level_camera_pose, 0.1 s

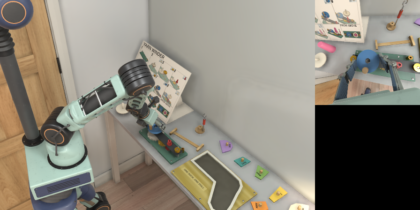R -10 1082 1170, 28 84 46, 85 0 -53, 77. Base. Camera 1176, 0 63 77, 100 0 0
R497770543528584546585500447077 B500500500

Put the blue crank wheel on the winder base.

R497771543530583548584501445068
